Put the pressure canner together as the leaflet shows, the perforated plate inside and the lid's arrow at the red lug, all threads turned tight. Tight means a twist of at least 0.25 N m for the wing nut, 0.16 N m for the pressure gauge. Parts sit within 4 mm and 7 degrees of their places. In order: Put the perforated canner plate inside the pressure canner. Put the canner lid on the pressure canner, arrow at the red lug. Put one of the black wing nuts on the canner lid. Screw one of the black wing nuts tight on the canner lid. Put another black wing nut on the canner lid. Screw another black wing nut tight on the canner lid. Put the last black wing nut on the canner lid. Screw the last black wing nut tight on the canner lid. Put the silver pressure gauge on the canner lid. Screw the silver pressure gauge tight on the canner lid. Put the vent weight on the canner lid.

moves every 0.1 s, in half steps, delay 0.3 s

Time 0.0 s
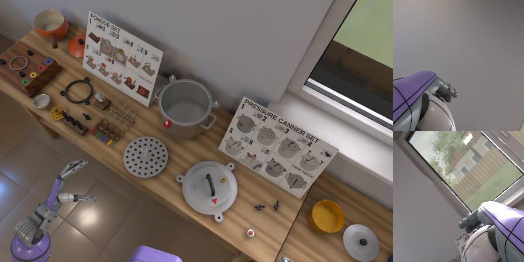C563 R566747257435507576572473564096t515488623i521606624m504606625r487607622e567824216 L426744326593515533524543413096t515512623i521394624m504394625r487393622e373816257

hold
R500496500e501498489 L500496500
R499486498e503492469 L499486498e495484497
R499474498e504480458 L499472498e492470494
R500462497e503468456 L500460497e489458493
R502450499e507456458 L500450500e489446496
R500442500502500499500e512448461 L500442500502500499500e487440500
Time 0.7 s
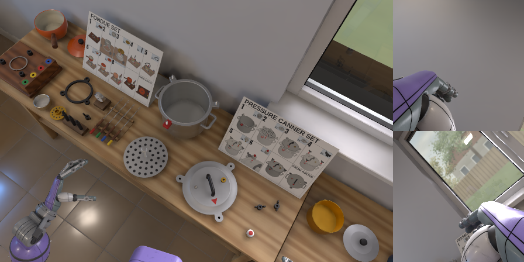C563 R565744256435507576572473564096t515488623i521606624m504606625r487607622e568822211 L426741325593515533524543413096t515512623i521394624m504394625r487393622e372812257

R500444500e509450470 L500444500e490446500
R500454500e501458479 L500454500e496454498
R500458500e496458483 L500458500e497456497
R499452498e500454482 L499452498e496452498
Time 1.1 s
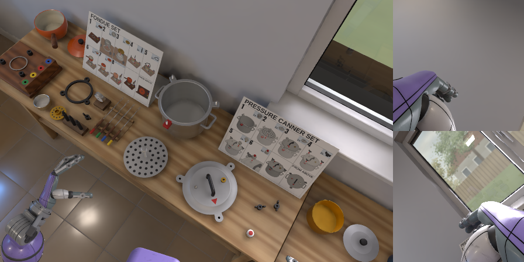C563 R565731256435507575571472564096t515488623i521606624m504606625r487607622e570812203 L426729325593514533524544413096t515512623i521394624m504394625r487393622e370801257

R500452497e500454482 L499454498e496452498
R502454499e499454483 L499454498e497452497
R500458500e494458484 L500458500e499456496
R498456501e494456484 L500454500e500454497
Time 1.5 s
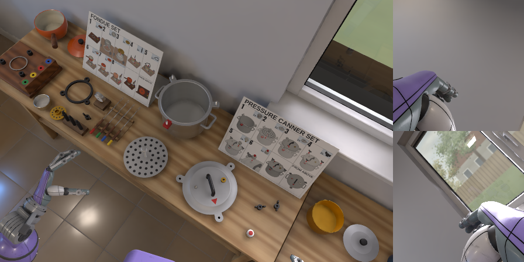C563 R565723256435507576571472564096t515488623i521606624m504606625r487607622e571802199 L426720325593514533524544413096t515512623i521394624m504394625r487393622e369791256

R500454500e495454481 L500452500e499450496
R500454500e493454480 L500454500e499450493
R500460500e489456478 L500460500e501454492
R501466502e484460474 L501468502e504460486
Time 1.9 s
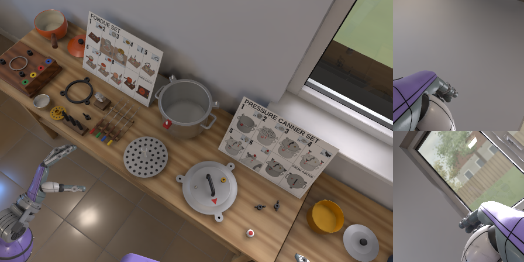C563 R565713256435507576571472564096t515488623i521606624m504606625r487607622e570792196 L426710325593514533524544413096t515512623i521394624m504394625r487393622e369781255

R503478503e480470473 L501480504498500501500e506468485
R501494504498500501500e487484475 L501496504e501484489
R500502503e497496484 L503504503
L501502502
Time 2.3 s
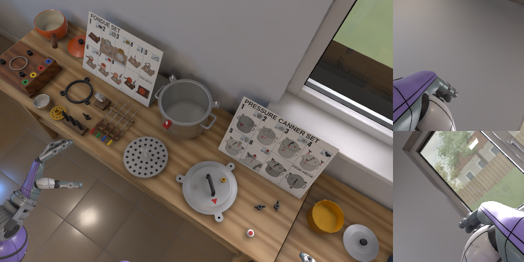C563 R566706256435507576571472564096t515488623i521606624m504606625r487607622e567784191 L426704325593514533524543413096t515512623i521394624m504394625r487393622e369773253

hold
L499496498
Lt500499500i500501500m500502500r500502500
L504510507498500504500t500493501i500507501m500507500r500507500
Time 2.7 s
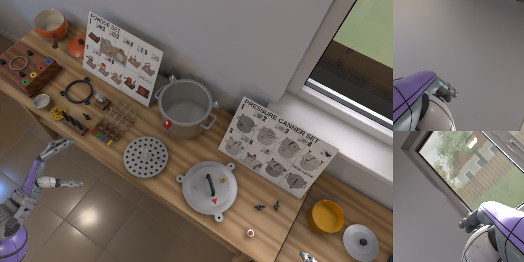C563 R565707257435507575571473565096t515488623i521606624m504606625r487607622e566784189 L426704326593515533524543413096t515512623i521394624m504394625r487393622e369772252

L511524519495502509500t500489501i500512501m500512500r500512500
L522546536488504517500t500485501i500514501m500512500r500512500
L529568551484506524500t500487500i500512500m500512500r500512500
L537586563480506529500t500488500i500511500m500512500r500512500
L540598570478506534500t500487500i500511500m500512500r500512500
